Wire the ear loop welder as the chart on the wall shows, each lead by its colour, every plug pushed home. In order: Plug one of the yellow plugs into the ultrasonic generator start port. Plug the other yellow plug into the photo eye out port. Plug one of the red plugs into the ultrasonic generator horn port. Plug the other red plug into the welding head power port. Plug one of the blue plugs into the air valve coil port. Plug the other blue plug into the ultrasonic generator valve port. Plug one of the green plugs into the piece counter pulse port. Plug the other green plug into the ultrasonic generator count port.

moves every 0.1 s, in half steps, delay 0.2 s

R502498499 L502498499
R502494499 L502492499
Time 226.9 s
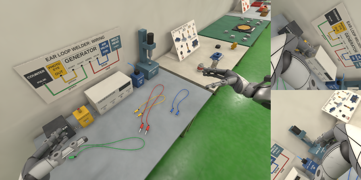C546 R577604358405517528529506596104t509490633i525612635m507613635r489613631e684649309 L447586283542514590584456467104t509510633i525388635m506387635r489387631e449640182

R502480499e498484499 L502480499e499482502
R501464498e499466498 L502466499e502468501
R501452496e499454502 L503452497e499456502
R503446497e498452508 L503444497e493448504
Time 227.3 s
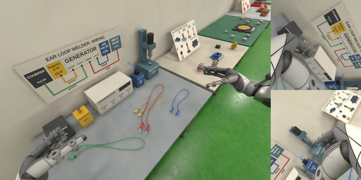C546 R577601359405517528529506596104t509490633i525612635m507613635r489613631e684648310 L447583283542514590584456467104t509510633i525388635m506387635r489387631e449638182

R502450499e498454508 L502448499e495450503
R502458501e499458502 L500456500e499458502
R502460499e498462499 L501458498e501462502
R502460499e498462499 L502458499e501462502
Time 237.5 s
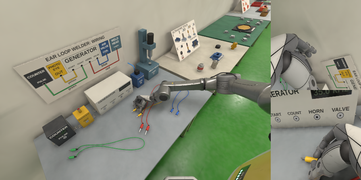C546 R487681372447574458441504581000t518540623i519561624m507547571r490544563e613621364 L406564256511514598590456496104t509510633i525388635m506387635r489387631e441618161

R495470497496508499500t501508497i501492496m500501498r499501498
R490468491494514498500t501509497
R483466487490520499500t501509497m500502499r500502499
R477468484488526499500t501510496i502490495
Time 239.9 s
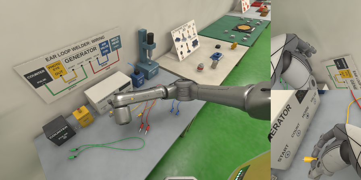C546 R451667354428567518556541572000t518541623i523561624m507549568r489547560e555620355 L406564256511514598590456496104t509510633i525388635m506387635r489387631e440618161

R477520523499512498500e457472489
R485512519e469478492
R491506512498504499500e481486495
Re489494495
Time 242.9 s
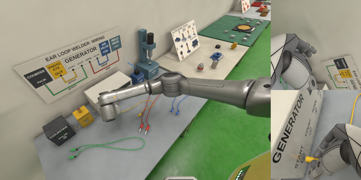C546 R439672364432569526566541564000t518541623i519562624m507549568r489547560e536605352 L406564256511514598590456496104t509510633i525388635m506387635r489387631e440618161

R490496514e486486492
R490498516e484486492
R490498514e485488494
R493498511
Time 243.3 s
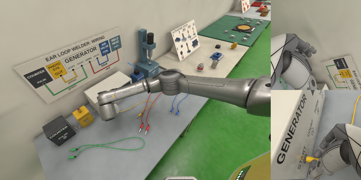C546 R438672365432569526566541563000t518541623i519562624m507549568r489547560e533601352 L407564256511514598590456496104t509510633i525388635m506387635r489387631e440618161

hold
R496496507
hold
Rt503516493i503484492
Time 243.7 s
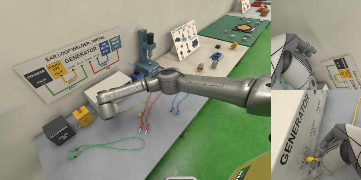C546 R437672366432569526566541563000t518541623i519562624m507549568r489547560e533600352 L406564256511514598590456496104t509510633i525388635m506387635r489387631e440618161

R499498504t501505498i501495498
R499498502t500499500i500501500
hold
R502498501t500499500i500501500
R505496497t500499500i500501500
R506492493t499496500i499504500
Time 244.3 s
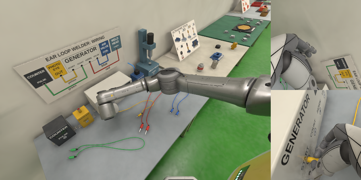C546 R437672366432569526566541563000t518540623i519563624m507549568r489547560e533600352 L406564256511514598590456496104t509510633i525388635m506387635r489387631e440618161

R510488492t499493500i499508500m500499504r500498504
R515480489i499507500m500499506r500499505
R519470482i500502500m500500506r500499506
R524464477m500500506r500499506
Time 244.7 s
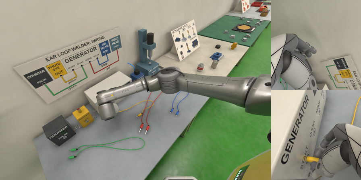C546 R438671365432569526566541563008t517534623i518569624m507548570r489545562e534599354 L406564256511514598590456496104t509510633i525388635m506387635r489387631e440618161

R533462477502496501500m500499506r500499505
R538462479502490501500m500499505r500499504
R544470489502482501500m500500502r500499502
R548482498502474501500m500500501
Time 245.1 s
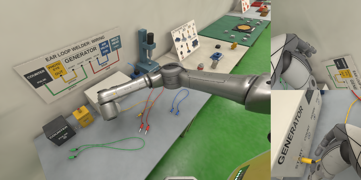C546 R444663360431568525564541565010t517532623i518570624m507547578r489544570e539595360 L406564256511513598590456496104t509510633i525388635m506387635r489387631e440618161

R552492505502470501500m500500501
R553496510502466499500
R553498510504464499500
R553498510504464501500
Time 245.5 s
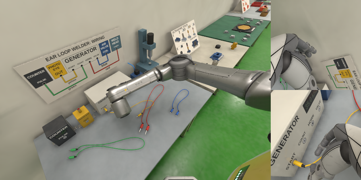C546 R453660360427567514552540576010t517532623i518570624m507547580r489543571e549592367 L406564256511514598590456496104t509510633i525388635m506387635r489387631e440618161

R553500512502464501500
R553498512502466501500
R553498512504466501500
R551500511506464502500
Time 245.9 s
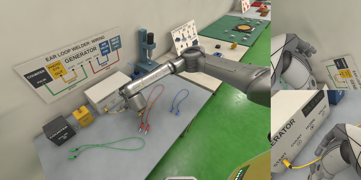C546 R463660361426567496529537588010t517532623i518570624m507547580r489543571e565587375 L406564256511514598590456496104t509510633i525388635m506387635r489387631e440618161

R551504511505466503500
R553506510507468504500
R553508512511468505500
R551512511513468507500
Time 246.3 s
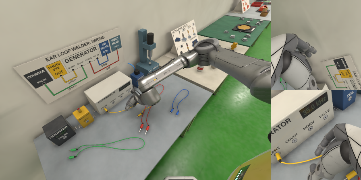C546 R474660363428567480505534594010t517532623i518570624m507547580r489543571e581583380 L406564256511514598590456496104t509510633i525388635m506387635r489387631e440618161

R549514509514468510500
R551516509514468510500e567508497
R551514509514468508500e570514493
R549514509514468508500e571520489
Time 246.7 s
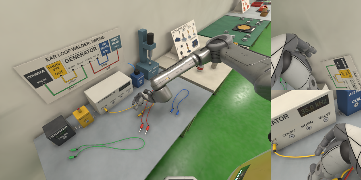C546 R486663365432566468477522595010t517532623i518570624m507547580r489543571e599581381 L406564256511514598590456496104t509510633i525388635m506387635r489387631e441618161

R549514509512470509500e570526485
R549512511512470509500e564524484
R545512510512472509500e553518485
R537508508511478507500e536510489
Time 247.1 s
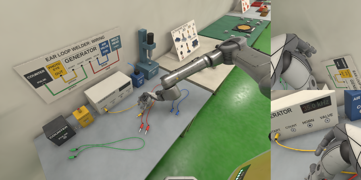C546 R496666367436566460457512589010t517532623i518570624m507547580r489543571e611584379 L406564256511514598590456496104t509510633i525388635m506387635r489387631e441618161

R526506505507486506500
R516504502503490503500
hold
hold
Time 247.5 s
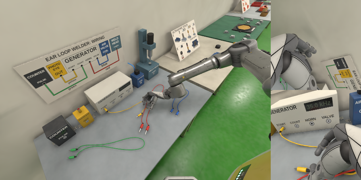C546 R505669368440566454441502581010t517532623i518570624m507547580r489543571e621586377 L406564256511514598590456496104t509510633i525388635m506387635r489387631e441618161

hold
R501500498
R492500492502500499500
R481502485504500493500e478508505
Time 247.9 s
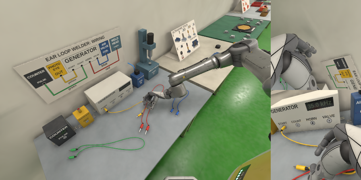C546 R505669368441566454440502580010t517532623i518570624m507547580r489543571e621586377 L406564256511514598590456496104t509510633i525388635m506387635r489387631e441618161

R467510475505500489500e462522505
R460520471507500489500e458536502
R465532474506500491500e466548495
R478538482e478554488
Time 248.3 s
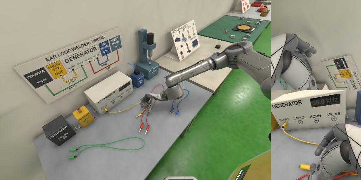C546 R499671364445571456440503580010t517532623i518570624m507547580r489543571e616588378 L406564256511514598590456496104t509510633i525388635m506387635r489387631e440618161

R490536489e491548485
R496528493t500503500i500498500e497540487
R499518498t500502499i500498499e501530490
R501510498t501507498i501494498m500500499r500500499e500520492
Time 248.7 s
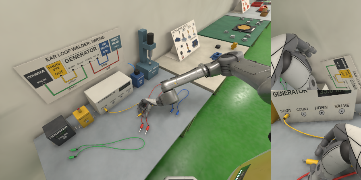C546 R495680361447573457440503580009t517533623i518569624m507547580r489543571e612601375 L406564256511514598590456496104t509510633i525388635m506387635r489387631e441618161

Rt500502500i500498500m499500500r500500501e499510496
Rt500505499i500497499m500500499r500501500
Rt500501500i500501501m500500501r500500501
Rt500501500i500499501
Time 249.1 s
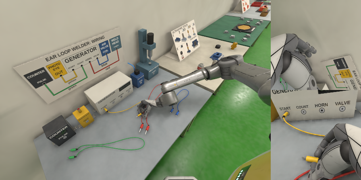C546 R495681361447574458440503580005t517535622i519566623m506547580r489543571e612603374 L406564256511514598590456496104t509510633i525388635m506387635r489387631e441618161

Rt500500501i500497501
Rt500500501i500495500
Rt500501500i501494500
Rt500500499i501495500
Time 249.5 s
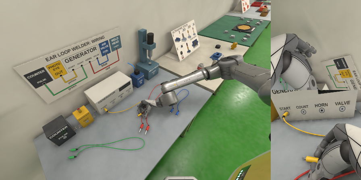C546 R495681361447574458440503580004t517535622i519564624m507547580r489543571e613603374 L406564256511514598590456496104t509510633i525388635m506387635r489387631e440618161

Rt500500499i501494500
Ri500499499
Rt501506499i501495497m500500499r500500499
Rt501512497i502490494m500500496r500500497
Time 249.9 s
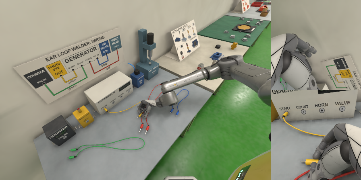C546 R494681361447574458440503580002t517535622i520558624m507547580r489543571e612603374 L406564256511514598590456496104t509510633i525388635m506387635r489387631e440618161

Rt501516495i502487492r500500497
Rt502515495m500500496r500500497
Rt501515495m500500497r500500497
Rt502515495i499488493m500500497r500500497
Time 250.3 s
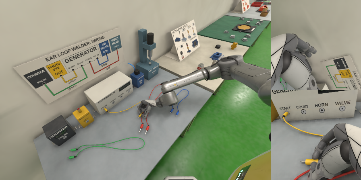C546 R495681361447574457440503580000t517536622i523557623m507547577r489544568e612603374 L406564256511514598590456496104t509510633i525388635m506387635r489387631e440618161

R500502500t501515495m500500497r500501497
Rt501515495m500500497r500501497
R502502501t501515495m500500497r500501497
Rt502515495m500500497r500501497
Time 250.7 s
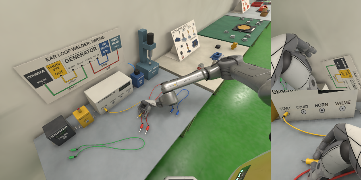C546 R494681361447573457440503580000t517536622i519557623m507547572r489544564e612603374 L406564256511514598590456496104t509510633i525388635m506387635r489387631e440618161

R502496501t502515495m500501497
R500488500500502500500t501515495r500501499e503506497
R495478497498504499500t502515494i503486492m500501499r500501499e505510495
R490470491496508499500t501511496i502490495m500501499
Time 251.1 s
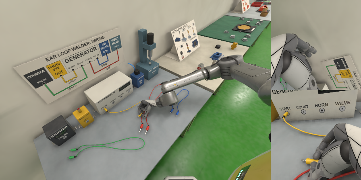C546 R494681361447573457440503580000t517537622i520558624m507548569r489545561e613603374 L406564256511514598590456496104t509510633i525388635m506387635r489387631e440618161

R477466486494516498500t500507498i501494497
R464466480490522499500
R455468476488526499500t501508497i501493496
R449468474486532496500t501509497i502492496
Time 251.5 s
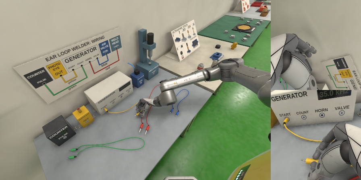C546 R489674358443572460450509586001t517537622i519558624m507549567r489546560e612608372 L406564256511514598590456496104t509510633i525388635m506387635r489387631e440618161

R445468471486534496500t501511496i502490494
R445470471486532498500t501512496i502489494
R447470472486532498500t501514495i502487493e423528486
R445470471485534496500t502515494i503486492e414518488
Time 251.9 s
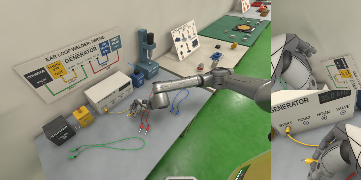C546 R479668353437570465469518593000t517537622i519558624m507549567r489546560e604616369 L406564256511514598590456496104t509510633i525388635m506387635r489387631e440618161

R445470471486534496500t502515494e410520481
R443474471486534496500t501515494
R442480468488534499500t501515494
R440488468492534500500t501515494
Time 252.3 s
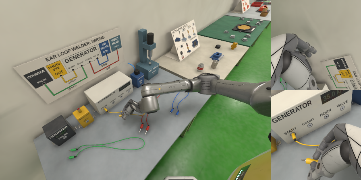C546 R466662348431568474493530595000t517537622i519558624m507549567r489546560e588622365 L406564256511514598590456496104t509510633i525388635m506387635r489387631e440618161

R438500467494534498500t501515494e397500467
R437506465494536498500t501515494e390482471
R437510465496536499500t501515494e388470469
R437512465498536499500t501515494e388464463
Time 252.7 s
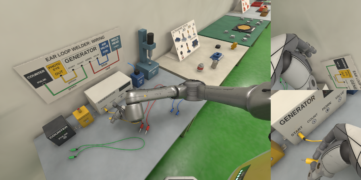C546 R451661340426567490521537590000t517537622i519558624m507549567r489546560e561624356 L406564256511514598590456496104t509510633i525388635m506387635r489387631e440618161

R437512465498536499500t501515494e391464451
R438512467496536499500t501515494e395466442
R439514472496534499500t501515494e399460437
R441516479496530499500t501515494e409456435
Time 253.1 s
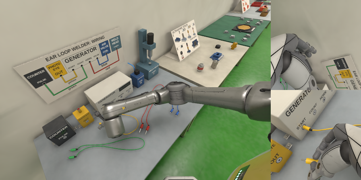C546 R436664333426567509545539580000t517537622i519558624m507549567r489546560e538616346 L406564256511514598590456496104t509510633i525388635m506387635r489387631e440618161

R446516492498526499500t501515494e422460434
R455520507498522499500t501515494e436464438
R464522518498516499500t501515494e449468448
R476520523498512499500t501515494e462474457
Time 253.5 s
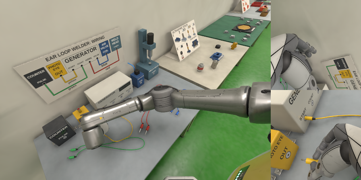C546 R425668331430568522560540570000t517537622i519558624m507549567r489546560e524610335 L406564256511514598590456496104t509510633i525388635m506387635r489387631e440618161

R487514519498506499500t501515494e473480470
R493506513498504499500t501515494
R498500506t501515494
Rt501513495i502488493
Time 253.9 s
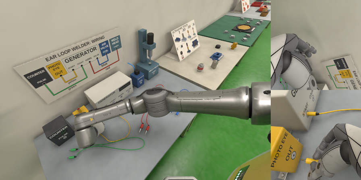C546 R419673336432568527565540564000t517537622i519558624m507549567r489546560e516604326 L406564256511514598590456496104t509510633i525388635m506387635r489387631e440618161

Rt501508497i502492495
Rt500507498i501493497
Rt500507498
Rt500507498
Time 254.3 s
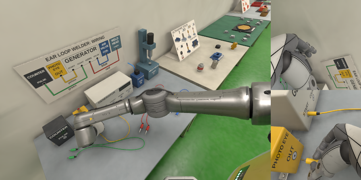C546 R419673336432569527566540564000t517537622i519558624m507549567r489546560e515603325 L406564256511514598590456496104t509510633i525388635m506387635r489387631e440618161

Rt500507497i501493496
R504496501
hold
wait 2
R503498505498500499500
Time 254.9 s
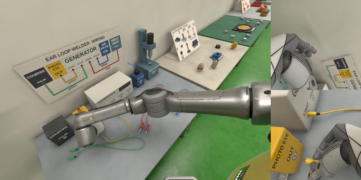C546 R419673336432569527566540564001t517536622i519558624m507549567r489546560e515603325 L406564256511514598590456496104t509510633i525388635m506387635r489387631e440618161

R499498510497502497500e489486487
R495496517497502497500e482478483
R493496519497502497500t501508497e481480478
R494496515497502497500t501509497i502492495e483484477
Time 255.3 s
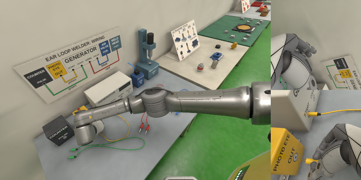C546 R418673338433570526567540562001t517536622i519558624m507549567r489546560e514602325 L406564256511514598590456496104t509510633i525388635m506387635r489387631e440618161

R495496511t500507498i501494497e485486478
R496496509t500507498e487488478
R498496506t501507498e488490482
R501496504t500507498
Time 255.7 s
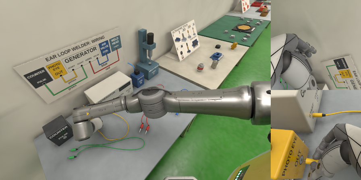C546 R416673341435571526568540561001t517536622i519558624m507549567r489546560e511598321 L406564256511514598590456496104t509510633i525388635m506387635r489387631e440618161

Rt501509497i502492496
Rt501510497i502491495
Rt501512496i502489494
Rt501515494i502486491m500500501
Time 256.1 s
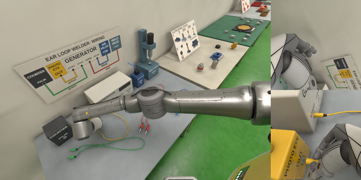C546 R416673341435571526568540561000t517537622i520558624m507549567r489546560e510597320 L406564256511514598590456496104t509510633i525388635m506387635r489387631e440618161

Rt502522491i504480487r500500501
Rt502522490i504479486
R501496502t502522490
R501496504t502523490
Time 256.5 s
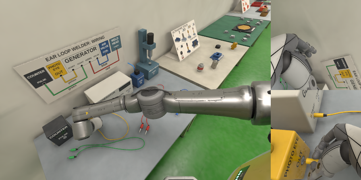C546 R416673342435571526568540561000t517537622i520558624m507549568r489546560e510597320 L406564256511514598590456496104t509510633i525388635m506387635r489387631e440618161

R498498508t503523490r500500499
R497498512t503523490
R495498511t503523490
R493496513t503523490m500500499
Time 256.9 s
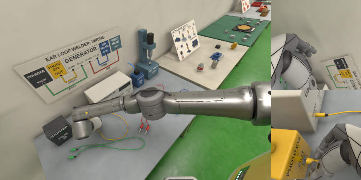C546 R415673342435572525568540561000t517537622i519558624m507549568r489546560e510597319 L406564256511514598590456496104t509510633i525388635m506387635r489387631e440618161

R494496515t503522491
R496496514t503522490
R499496510t503523490
Rt503523490
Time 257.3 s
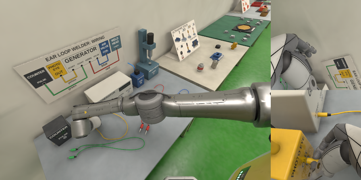C546 R413673343435572525568540561000t517537622i519558624m507549567r489546560e508596315 L406564256511514598590456496104t509510633i525388635m506387635r489387631e440618161

Rt503523490
Rt503523490
Rt502517493i504483490
R501496504t500506498i501494497
R504498501t500499500i500501500
hold
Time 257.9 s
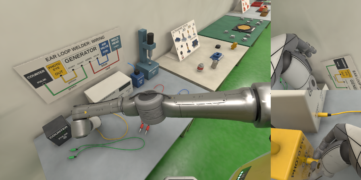C546 R413673343435572525568540561000t517537622i519558624m507549567r489546560e507596314 L406564256511514598590456496104t509510633i525388635m506387635r489387631e440618161

Rt500499500i500501500
R507494498t500499500i500501500
R510490494t499497500i499503500
R511484490t499494500i499509500m500499504r500499503
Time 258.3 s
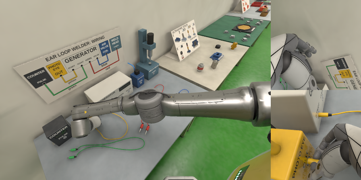C546 R413673344435571526568540561003t517535622i519559624m507549567r489546560e508596315 L406564256511514598590456496104t509510633i525388635m506387635r489387631e440618161

R516478488t499493500i499512500m500498507r500499506
R521470483t499496500i499508500m500498508r500499507e512486534
R528464478500498500500t500499500m500500507r500499506e514478543
R535458476500494500500t500501500m500500505r500499505e521480553
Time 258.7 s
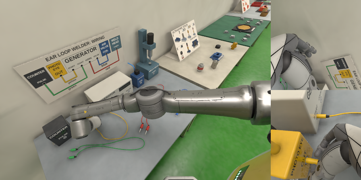C546 R415670341435571526568540561013t516529622i518570624m507547573r489545564e511595323 L406564256511514598590456496104t509510633i525388635m506387635r489387631e440618161

R542460480500490500500t500502500m500500504r500499504
R548470490502480501500r500499502
R549482500502472501500
R552490507502468501500
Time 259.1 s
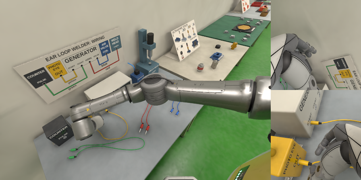C546 R422662337433571523565540564013t516529622i518571624m507547579r489544570e515591334 L406564256511514598590456496104t509510633i525388635m506387635r489387631e440618161

R553496512501466502500
R555496512501464502500
R555496512502462501500
R553496512502462501500
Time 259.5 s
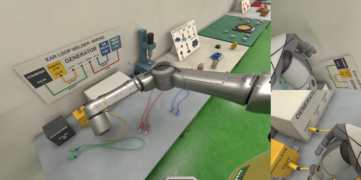C546 R432660338428569509548540578013t516530622i518571624m507546580r489543571e527589351 L406564256511514598590456496104t509510633i525388635m506387635r489387631e440618161

R553496512501464502500
R552496514501464502500
R552496514503464503500
R552496514503464503500
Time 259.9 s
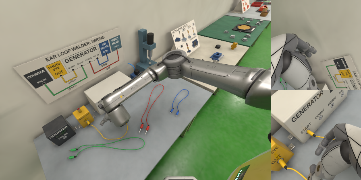C546 R443659340428568490524538589013t516530622i518571624m507547580r489543571e541585364 L406564256511514598590456496104t509510633i525388635m506387635r489387631e440618161

R550496513501462502500
R550496513501462502500e574488534
R552500514503464503500e572496527
R552502514505464505500
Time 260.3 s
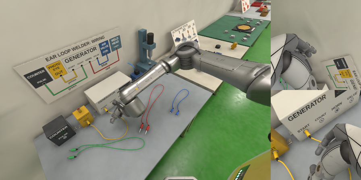C546 R454659342432567472497536593013t516530622i518571624m507547580r489543571e556580373 L406564256511514598590456496104t509510633i525388635m506387635r489387631e440618161

R552504514505464505500
R553508512504464507500
R555510512506466510500
R555512512506466510500
